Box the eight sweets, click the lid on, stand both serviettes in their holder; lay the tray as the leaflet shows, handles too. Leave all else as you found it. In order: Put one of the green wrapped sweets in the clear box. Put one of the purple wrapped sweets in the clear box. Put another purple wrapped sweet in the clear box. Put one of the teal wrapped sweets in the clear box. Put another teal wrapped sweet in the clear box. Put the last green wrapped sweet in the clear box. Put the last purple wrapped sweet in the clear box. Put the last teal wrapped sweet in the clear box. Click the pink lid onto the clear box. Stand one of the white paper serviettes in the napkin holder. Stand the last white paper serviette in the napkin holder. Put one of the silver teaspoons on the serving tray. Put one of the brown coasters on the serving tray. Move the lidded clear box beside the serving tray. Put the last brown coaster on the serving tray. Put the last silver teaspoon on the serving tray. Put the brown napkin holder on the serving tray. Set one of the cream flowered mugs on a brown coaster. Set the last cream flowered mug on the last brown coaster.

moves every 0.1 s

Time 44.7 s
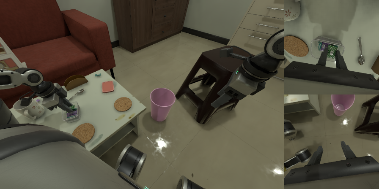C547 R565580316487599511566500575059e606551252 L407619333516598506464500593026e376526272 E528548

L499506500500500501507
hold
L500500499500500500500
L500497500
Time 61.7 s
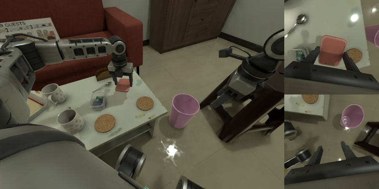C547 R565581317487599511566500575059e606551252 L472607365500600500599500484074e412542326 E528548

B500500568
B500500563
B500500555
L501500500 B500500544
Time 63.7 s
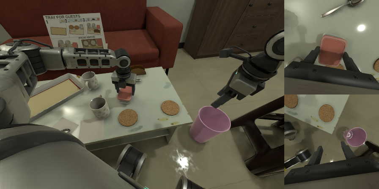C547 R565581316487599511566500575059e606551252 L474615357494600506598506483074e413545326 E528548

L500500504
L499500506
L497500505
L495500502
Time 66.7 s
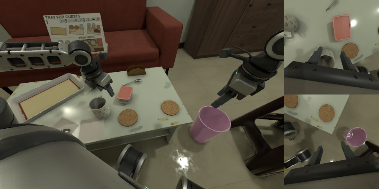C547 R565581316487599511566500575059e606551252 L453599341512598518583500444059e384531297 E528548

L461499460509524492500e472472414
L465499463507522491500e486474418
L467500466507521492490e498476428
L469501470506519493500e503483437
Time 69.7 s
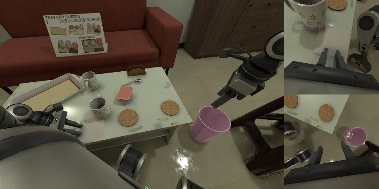C547 R565581316487599511566500575059e606551252 L427626307555582514524500403026e376530252 E528548

L503505501500500500500
L500503500499500500490
L500503500500500500490
L500503500500500500490
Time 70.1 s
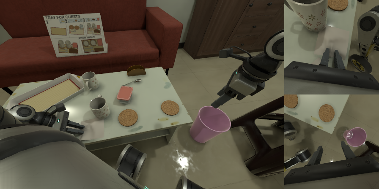C547 R565581316487599511566500575059e606552252 L428626308556582514524500403017e376531253 E528548

L500503500500500500492
L500503500500500501493
hold
L499503499500500500495
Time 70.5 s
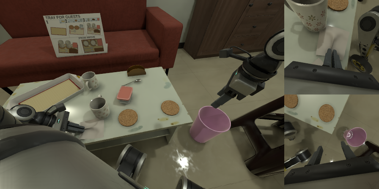C547 R565581316487599511566500575059e606551252 L428626308556582514524500403005e376531253 E528548

hold
hold
L496502495
L493500491
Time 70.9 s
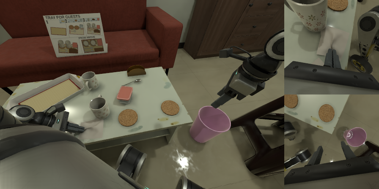C547 R565581316487599511566500575059e606551252 L428626307556582514524501403002e376531252 E528548

L491498488
L492495488
L494484491
L497470497e505478488
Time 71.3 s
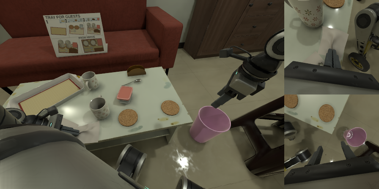C547 R565581316487599511566500575059e606551252 L425624303556582514524500403002e377528245 E528548

L500453500e508466488
L501441500e513464479
L501452500500501500500
L501473500500501500500
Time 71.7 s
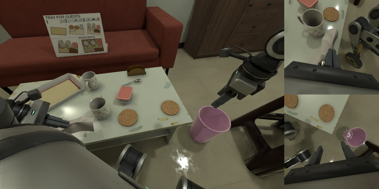C547 R565580316487599511566500575059e606551252 L424601303555582514524500403002e382514238 E528548

L502485501
L501487501500501500500
L501487501
L501487501
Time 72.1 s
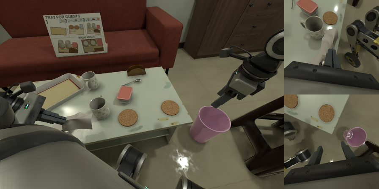C547 R565580316487599511566500575059e606551252 L425595303555583513522500403002e383512235 E528548

L501487501e504489500
L501486501500501500500e505478506
L502485500e511458519
L501487502500501501500e517447531
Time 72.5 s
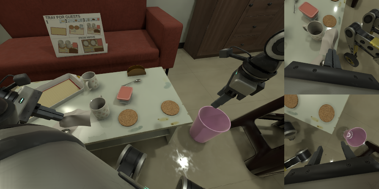C547 R565581316487599511566500575059e606552252 L426589303555583512521500402002e386501239 E528548

L503489505500502501500
L507487506500504500500e497507495
L507486505500504501500e486540475
L504487505500503503500e488538480
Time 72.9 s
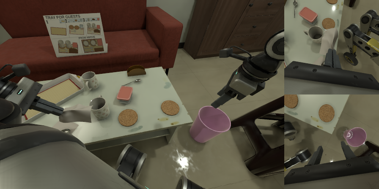C547 R565581316487599511566500575059e606551252 L428583305554583509517500401002e386501239 E528548

L503487506500503503500e495515497
L505487506499504502500e497500505
L506487506499504502500
L508488508500506503500
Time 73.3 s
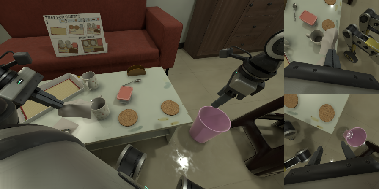C547 R565581316487599511566500575059e606551252 L430577308551586506512500401002e385504239 E528548

L520492522500515507500
L533498537500524512500
L537505542501526514500
L534508541504525514500
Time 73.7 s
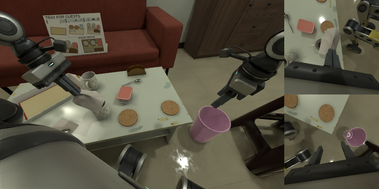C547 R565581316487599511566500575059e606551252 L442576322536593493481499402002e380506269 E528548

L529509538505521513500
L524508533505517511500
L520507530506515510500
L519507530506515511500
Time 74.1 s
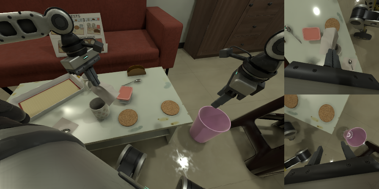C547 R565581316487599511566500575059e606551252 L453579337516598492454500411002e385528299 E528548

L522508537509517513500e541566551
L526508544512519515500e550543548
L530507551515522517500e553519544
L531508557519524519500e551501538
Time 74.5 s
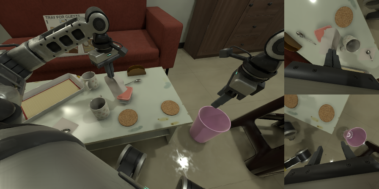C547 R565581316487599511566500575059e606551252 L464583355494600506432500427002e405548320 E528548

L532507562523524519500e544496529
L532506565526524518500e540499521
L532506566528524516500
L533504566530524513500
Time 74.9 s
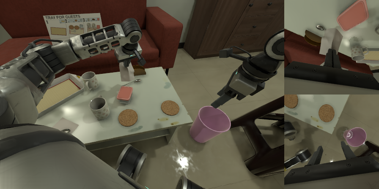C547 R565581316487599511566500575059e606552252 L478586383477586546411500455002e424549330 E528548

L531503559528523510500
L526502547523519507500
L518501531515513504500
L508501513507506502500
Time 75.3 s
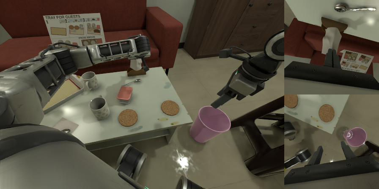C547 R565581316487599511566500575059e606552252 L489587404484563576402501480002e432551332 E528548

L501501503
hold
hold
hold
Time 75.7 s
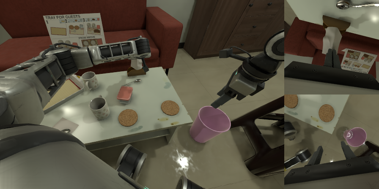C547 R565581316487599511566500575059e606552252 L489587405485561578402500481002e432551332 E528548

L498502512500494499500
L497504523501488497500
L497505527501485496500
L496505525501486496500
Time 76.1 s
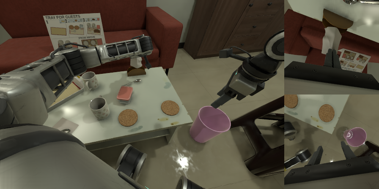C547 R565581316487599511566500575059e606552252 L488588413476562575406504466002e440552333 E528548

L498503515501491498500
hold
hold
hold
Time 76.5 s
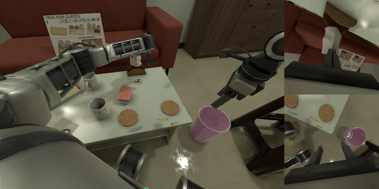C547 R565581316487599511566500575059e606552252 L488589416471561573409506459002e445552334 E528548

hold
hold
L501507495500501500500
L502513492
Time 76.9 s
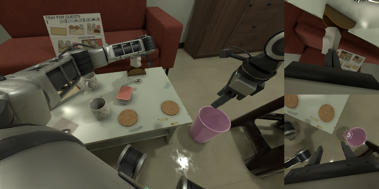C547 R565581316487599511566500575059e606552252 L488590415471561574409506460002e444553334 E528548

L501517493500501499500
L501517496
L500518499500501500500
L500517501
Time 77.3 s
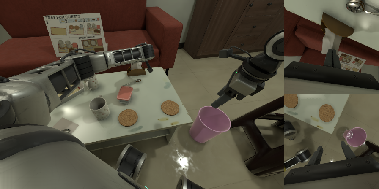C547 R565581316487599511566500575059e606552252 L488599414473562574408506461002e444556333 E528548

L499516501500501501500
L500513501500501501513
L501507501500501500500
L500503500
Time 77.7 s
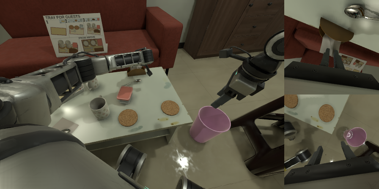C547 R565581316487599511566500575059e606552252 L488603414473561574408505462015e445558332 E528548

hold
L500498498
L504490489
L507482476497499499503
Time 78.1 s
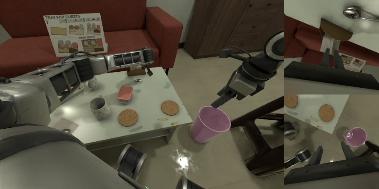C547 R565581316487599511566500575059e606552252 L489602412473561574408506462015e443558332 E528548

L501481460485496494500
L492485449472492488503
L484494448463489482500
L480502452458488478504
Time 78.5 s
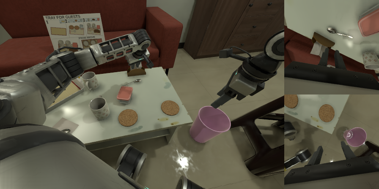C547 R565581316487599511566500575059e606552252 L485596389483591537414505448025e435555332 E528548

L478505456457488475500
L479504458458487472503
L480502459460486470500
L481499462463487469500
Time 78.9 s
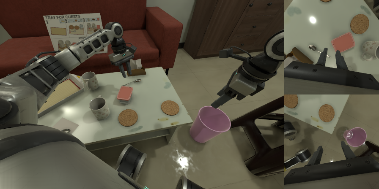C547 R565581316487599511566500575059e606552252 L476598371523595478428502431028e422557327 E528548

L484498470471489473500
L488497479479491479500
L494498488488495488500
hold
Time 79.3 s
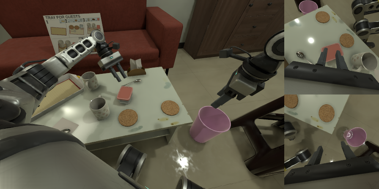C547 R565581316487599511566500575059e606552252 L472597363550577459436500423028e413561321 E528548

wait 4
L500501500
hold
hold
hold
B500500502
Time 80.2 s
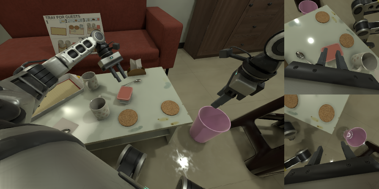C547 R565581316487599511566500575059e606552252 L472597363549577459436500423028e413561321 E528548

B500500510
B500500520
L499500500 B500500531
B500500541
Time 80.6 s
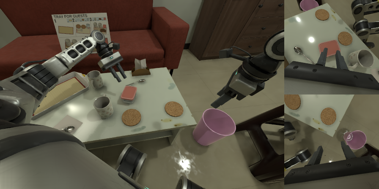C547 R565581316487599511566500575059e606552252 L472597363549577459436500423028e413561321 E528548

R499500501 L499500500 B500500550
B500500558
L499500499 B500500565
B500500570
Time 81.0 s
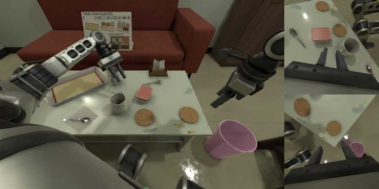C547 R565581317487599511566500575059e606552252 L472597363549577459436500423028e413561321 E528548

B500500574
B500500577
L500500500 B500500578
L500500500500499500500 B500500577
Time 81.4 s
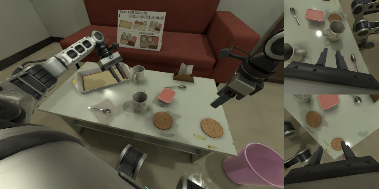C547 R565581317487599511566500575059e606552252 L472597363549577459436500423028e413561321 E528548

B500500575
B500500572
B500500567
B500500560
